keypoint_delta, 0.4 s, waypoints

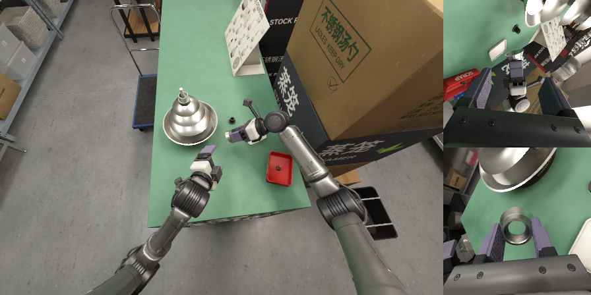R 59 591 341, -77 63 7, 43 45 78, 44. L -27 533 211, 29 48 83, -27 -79 55, 76. Base. Camera 715, 0 90 43, 100 0 0

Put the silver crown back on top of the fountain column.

R522523469474406486432410474 L500500500 B500500500
